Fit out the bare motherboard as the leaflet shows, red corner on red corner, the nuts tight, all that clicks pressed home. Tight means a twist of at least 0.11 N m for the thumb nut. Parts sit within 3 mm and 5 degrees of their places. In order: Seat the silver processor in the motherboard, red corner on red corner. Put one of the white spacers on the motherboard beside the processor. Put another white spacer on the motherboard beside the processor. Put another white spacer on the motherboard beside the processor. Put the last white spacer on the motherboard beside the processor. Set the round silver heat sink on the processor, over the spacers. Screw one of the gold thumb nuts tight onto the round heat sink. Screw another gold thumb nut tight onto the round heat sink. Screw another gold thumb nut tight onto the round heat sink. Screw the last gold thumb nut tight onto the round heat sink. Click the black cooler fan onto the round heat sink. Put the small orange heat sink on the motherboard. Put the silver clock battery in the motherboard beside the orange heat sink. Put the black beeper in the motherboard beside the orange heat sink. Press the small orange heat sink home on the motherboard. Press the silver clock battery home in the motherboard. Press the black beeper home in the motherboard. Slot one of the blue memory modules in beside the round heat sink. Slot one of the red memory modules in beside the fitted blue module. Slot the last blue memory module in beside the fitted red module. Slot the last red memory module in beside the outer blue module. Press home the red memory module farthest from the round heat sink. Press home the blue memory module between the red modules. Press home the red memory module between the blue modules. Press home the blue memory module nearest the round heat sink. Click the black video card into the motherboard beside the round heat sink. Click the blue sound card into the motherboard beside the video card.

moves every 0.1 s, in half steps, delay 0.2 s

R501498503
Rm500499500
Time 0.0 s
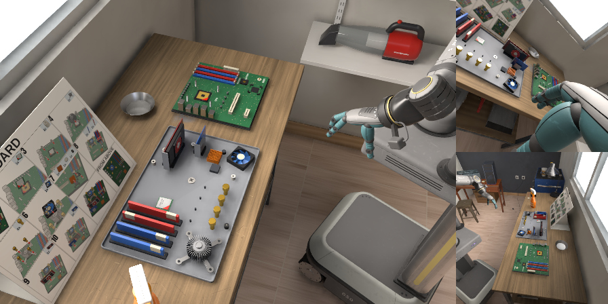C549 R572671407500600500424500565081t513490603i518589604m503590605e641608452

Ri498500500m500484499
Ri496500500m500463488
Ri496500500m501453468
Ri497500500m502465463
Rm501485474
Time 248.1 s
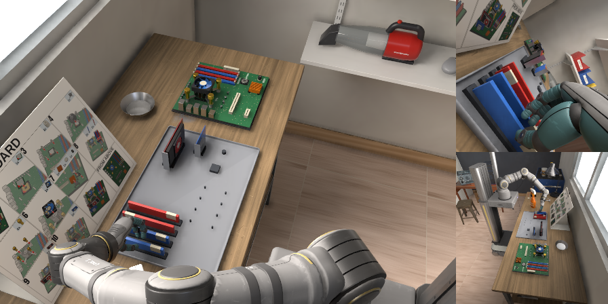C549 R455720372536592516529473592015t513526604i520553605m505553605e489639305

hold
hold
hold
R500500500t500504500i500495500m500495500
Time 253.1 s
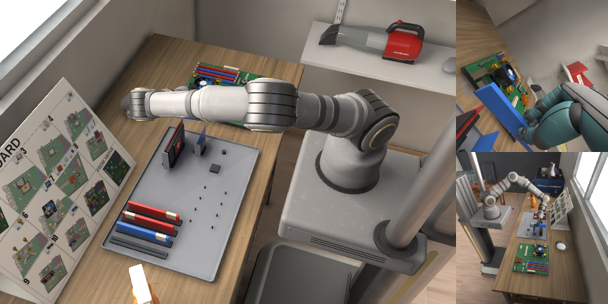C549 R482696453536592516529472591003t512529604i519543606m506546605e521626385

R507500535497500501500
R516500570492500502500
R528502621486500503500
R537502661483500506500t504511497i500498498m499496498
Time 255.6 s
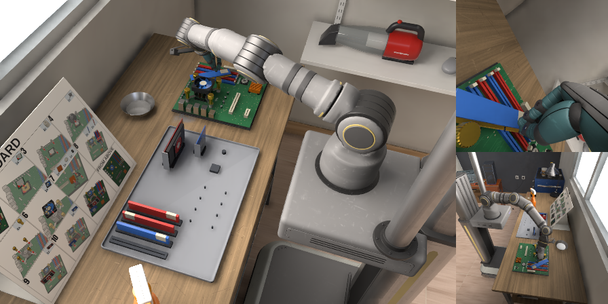C549 R497715525528596491530500595000t513535604i519541605m505541604e521644441

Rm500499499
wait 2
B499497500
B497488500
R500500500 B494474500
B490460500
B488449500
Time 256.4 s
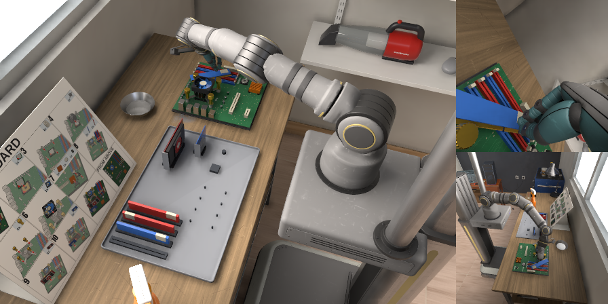C549 R498715525528596491530500595000t513535604i520541605m505541604e522644443

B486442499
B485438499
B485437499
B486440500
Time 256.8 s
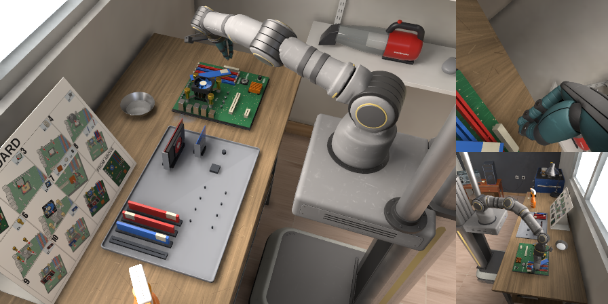C549 R508715543528596491530500595000t513535604i520541605m505542604e532644460

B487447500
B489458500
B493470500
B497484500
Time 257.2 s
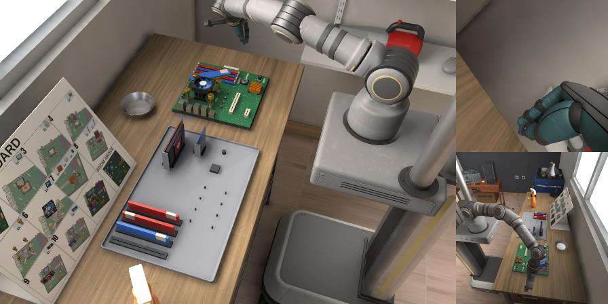C549 R522715565527596491530501595000t513535604i520541605m505542604e545644481

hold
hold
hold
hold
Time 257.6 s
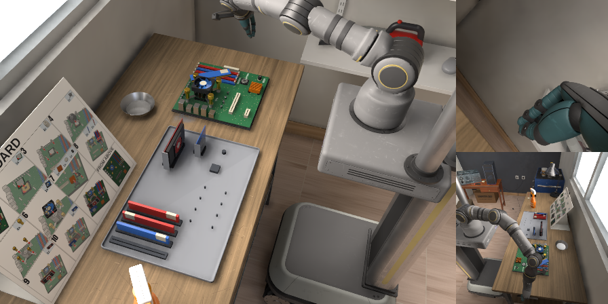C549 R526715572527596491530501595000t513535604i520541605m505542604e550644488

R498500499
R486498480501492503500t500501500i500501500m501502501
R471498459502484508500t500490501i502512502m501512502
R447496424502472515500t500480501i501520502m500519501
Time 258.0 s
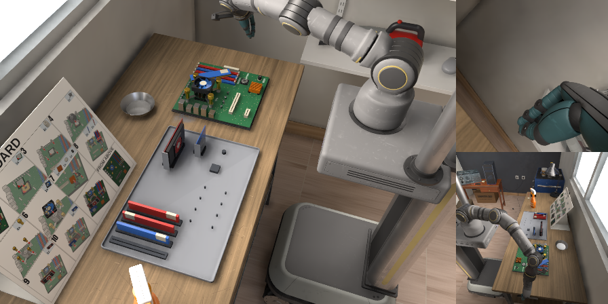C549 R526715571527596491530500595000t513535604i520541605m505542604e549644488

R427496396504460521500t500479500i500520500m500522500
R412496373505452524500i500518498
R404498364505448524500i500512497
R405500362504448525500i500507499
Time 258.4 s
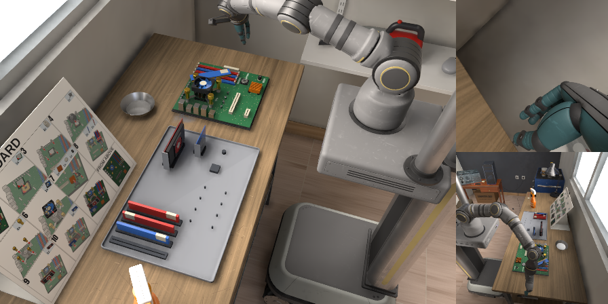C549 R520715563523597495519501598026t513519605i520556608m505559606e547636480

R408504366504450525500
R417508378505454524500
R426514393504458521500
R444520418502468515500
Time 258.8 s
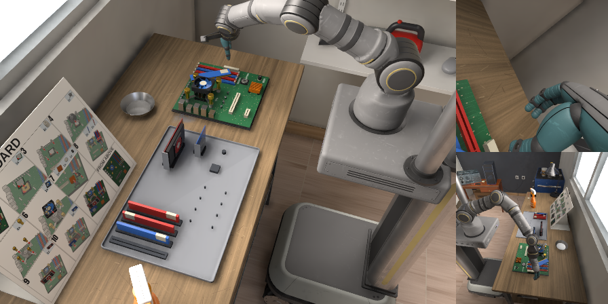C549 R505715543510599502492499600043t513512605i520567606m506567605e546627464

R459526443500478512500
R477522468500488507500
R489514484
hold
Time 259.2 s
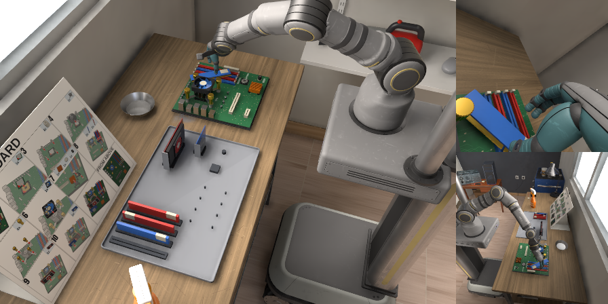C549 R495717529500600505474495596043t513512605i520567606m506567605e546625455

hold
hold
hold
R499506502
R500512500
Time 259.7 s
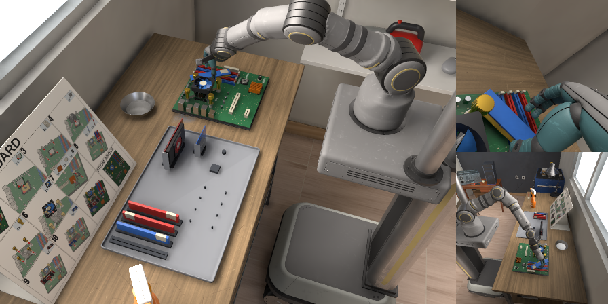C549 R493719527498600505472495596043t513512605i520567606m506567605e546626454

R498518499
R500518500
R500516500
R499512502
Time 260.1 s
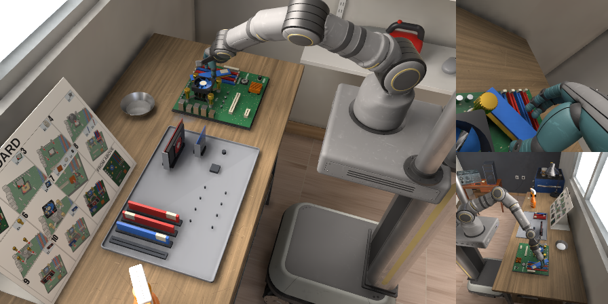C549 R493721526498600505472495596043t513512605i520567606m506567605e545627454

hold
hold
hold
R502500501
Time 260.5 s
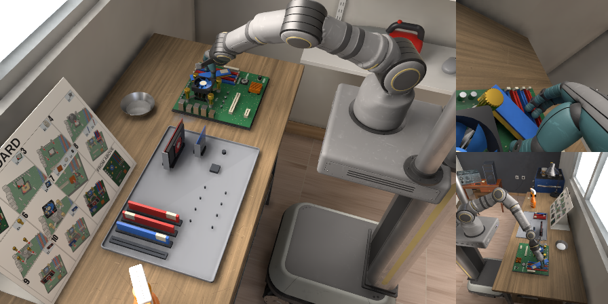C549 R493723526498600505472495596043t513512605i520567606m506567605e544629454

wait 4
Rt500506500i500494500m500495500
hold
Rt500506500i500494500m500495500
Rt500505500i500493500m500494500
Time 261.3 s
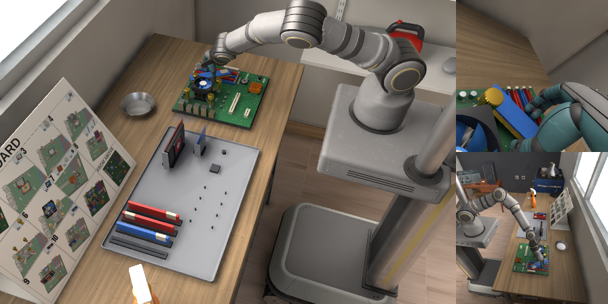C549 R493723526498600505472495596037t513514605i520564606m506565605e544629454

Rt500504500i500493500m500495500
Rt500500499i500497500m500499500
Rt501505499i499497499m500499499
Rt501510498i499496498m500497498
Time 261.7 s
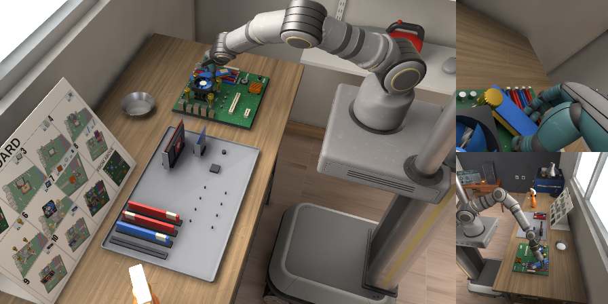C549 R493723526498600505472494596030t512517605i521559606m506560606e544629454

hold
Ri500495499
hold
Rt501506499
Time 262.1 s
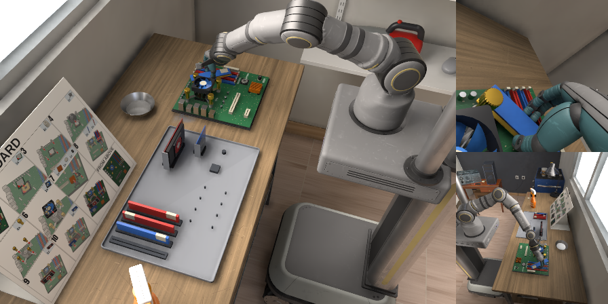C549 R493723526498600505472495596027t513519604i520559605m506559605e544629454

hold
R500498500
R501496503
R501494503
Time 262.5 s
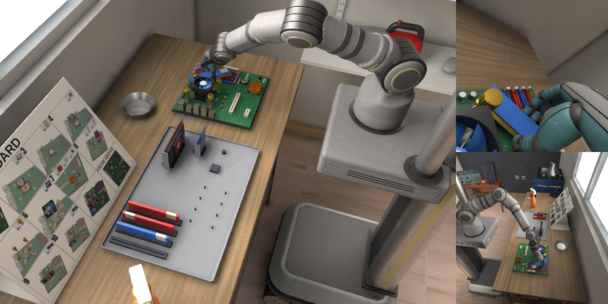C549 R493723526498600505472495596027t513519604i521558606m506559605e545628454

R500492504t500507499i499495499m499497500
R499490506t500507499
R499488506m500497500
hold
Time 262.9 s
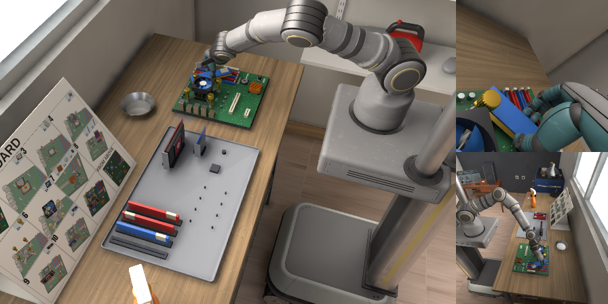C549 R493722527498600505472495596024t513521604i520557605m505558605e545628454

Rt501505499i500496499m500497499
hold
hold
Rt501506499m500498500
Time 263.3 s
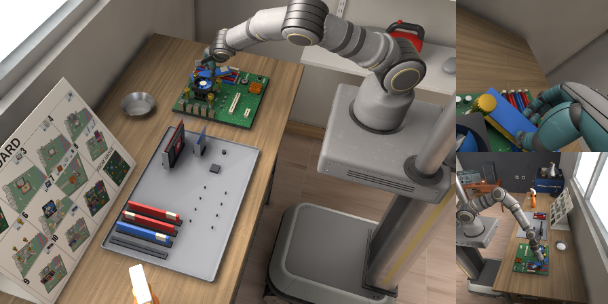C549 R493721527498600505472495596018t513524604i520554605m505555604e545627454

hold
R499498502t501507499i499496500
R499498506m500497499
R498496508
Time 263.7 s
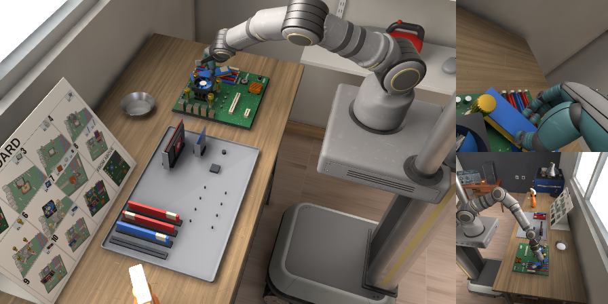C549 R493721527498600505472495596018t513524604i520554605m505555605e545627454

R497496510t501508498i499495499m500496500
R497492510
R498488508
R498484508
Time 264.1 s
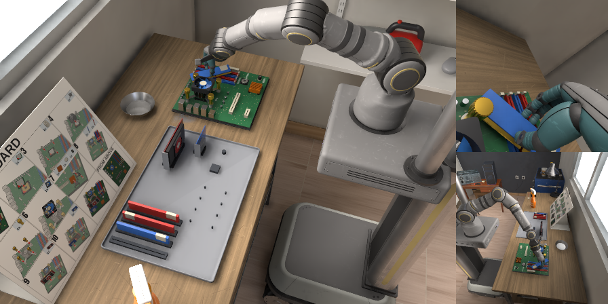C549 R492720528498600505472495596018t513524604i520553606m506554605e545627455

R499482509
R498484508
hold
hold
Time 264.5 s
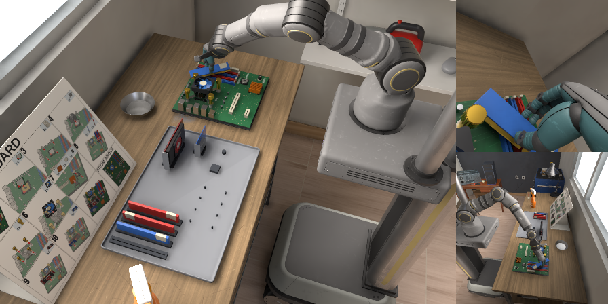C549 R492718529498600505472495596018t513524604i520553606m506554606e546626456

hold
hold
R500484500
R500468500498502499500
R501454498498504499500
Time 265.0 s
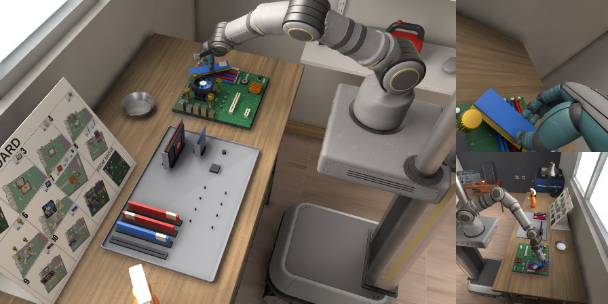C549 R492717530498600505472495596018t513524604i520553606m506554606e546626456

R500450496497508498500
R500450488496514500500
R499454483491520499500
R498464476488528500500
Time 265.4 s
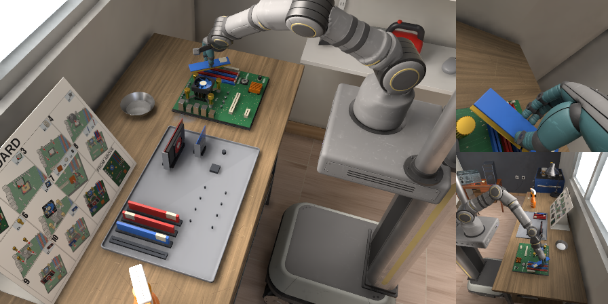C549 R492712529499600504473495596018t513524604i520553606m506554606e548623456

R497476470486534501500
R497486466483536501500t502509498m499496498
R495494465483538501500
R495500465483538501500
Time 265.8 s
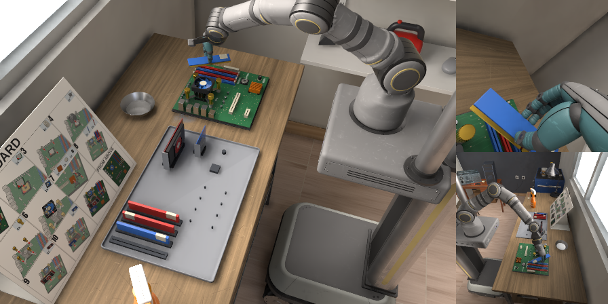C549 R491706526499600500485500599018t513524604i520553606m506554606e549620455

R495502465484540500500
R495504465483540501500
R498506464482538499500
R500508465483538501500
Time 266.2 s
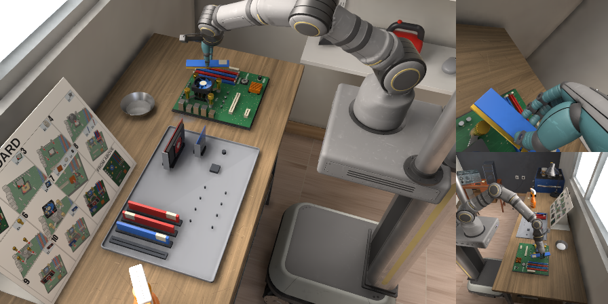C549 R491705521497600492503508600017t513523605i520553606m505554605e548621454

R499510467484536500500i500496499m500498500
R498514473486530501500
R499516478488524500500
R498514487
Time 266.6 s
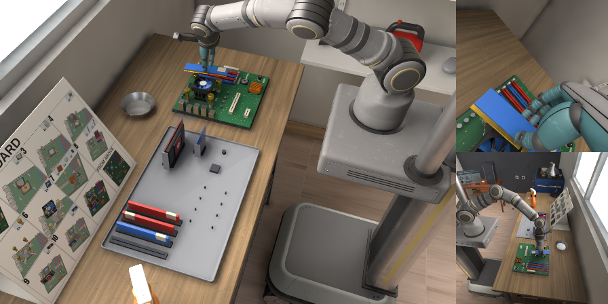C549 R490707515494598483525518595018t513523605i520553606m505554605e547623455

hold
R501504498
hold
hold
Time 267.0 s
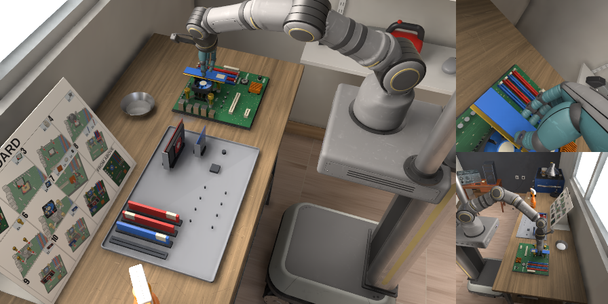C549 R490709512492598479534522591018t513524605i520553606m505554606e546625455

hold
R502502501
R502504501
R502506501
hold
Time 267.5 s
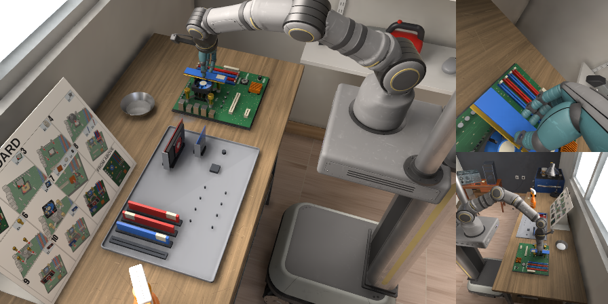C549 R490709512492598479535522591018t513524605i520553606m505554606e546625455

hold
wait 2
Rt501505499i500498499m500498499
Rt500501500i500499500m500499500
Rt500499500i500501500m500501500
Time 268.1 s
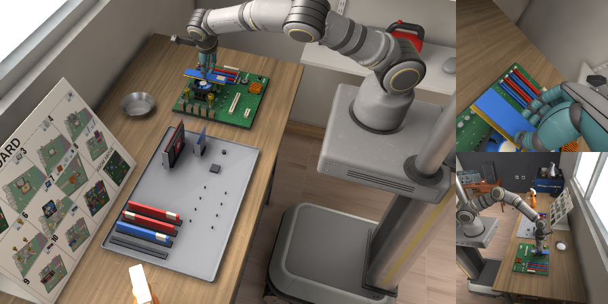C549 R490710512492598479535522591018t513524605i520553606m505554606e546626455

Rt500498500i500502500m500502500
Rt500497500i500503500m500503500
Rt500496500i500506500m500504500
Rt500498500
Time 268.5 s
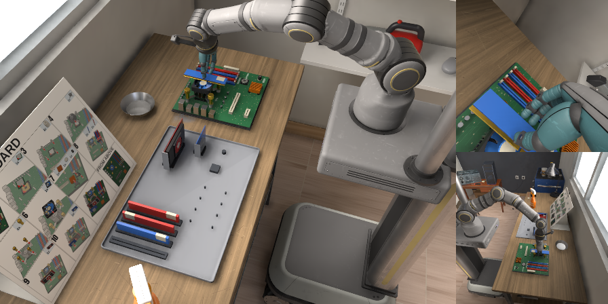C549 R490710512492598479535522591019t513523605i521554606m505555605e546626455

Ri499503500
hold
hold
hold
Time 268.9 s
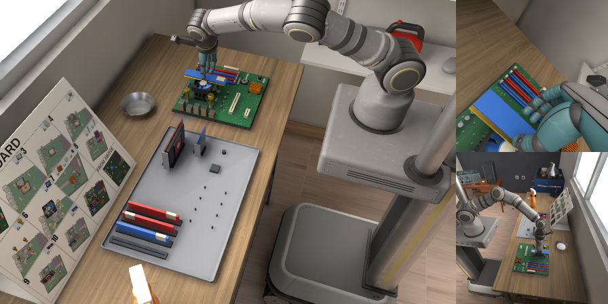C549 R490710512492598479535522591027t513519605i520560606m505559605e546626455

hold
R504502505485500505500t500502500i500498500m500499500
R507504509471498510500
R510508515450496517500t500501500
R510510518437494523500
R509510520428494527500
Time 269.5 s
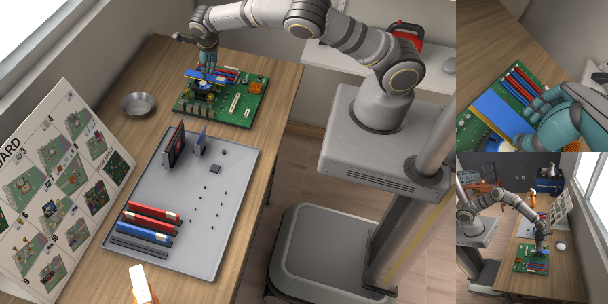C549 R490710512490595472534530589025t513521605i520558606m505558605e546625458

R508508518424496529500
R507508516423496528500
R506510513423498528500
R506510510423498528500
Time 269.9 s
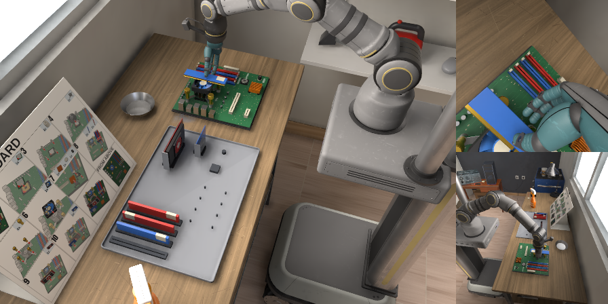C549 R492712513480577440526564573024t513521605i520558606m505558605e550624473

R505512508426500526500
R506508506437500523500
R505506503452502518500
R503504502470502512500
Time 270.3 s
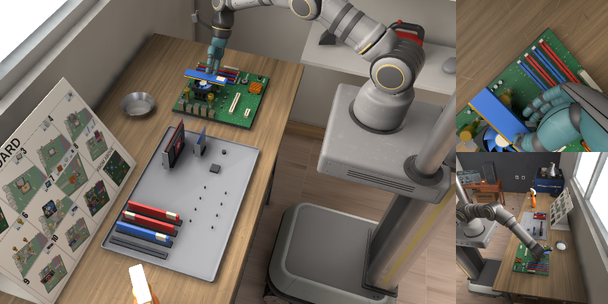C549 R492712514473545415515589543024t513521605i520558606m505558605e554633490

hold
hold
hold
hold
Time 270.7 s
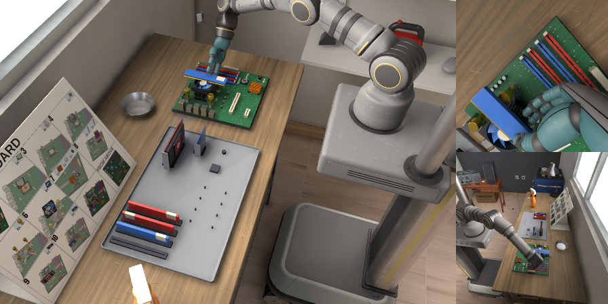C549 R492713514470528409509596527024t513521605i520558606m505558605e556641497

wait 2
R501498498t500506500i500494500m500495500
hold
R500498496i500494500m500494500
Rt500506500i500494500m500494500
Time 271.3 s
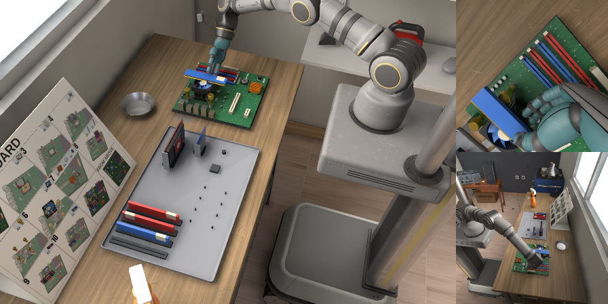C549 R492713514469528409509596526019t513524605i520555606m505555606e557641497

Rt500505500i500494500m500494500
Rt500505500i500493500m500494500
Rt500506499i500493499m500494499
Rt500503499i500497499m500499499
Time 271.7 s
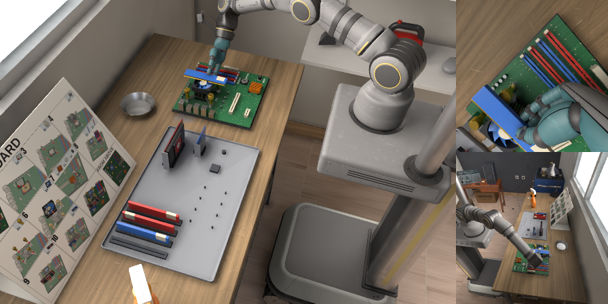C549 R492713513469528409509596526006t513530605i520548606m505548606e556641497

Rt500507497i499497498m500498498
R501496503t501512496i499495498m500497498
R501492503t501512496m500496498
R501488505
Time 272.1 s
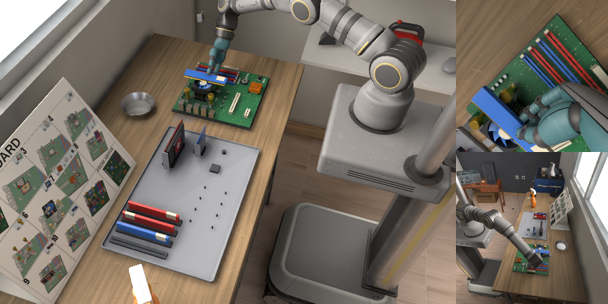C549 R492713513469528409509596526004t513530605i520546606m505547605e556641497

R503486507i498494497
R504486509
R502488508
R501492505
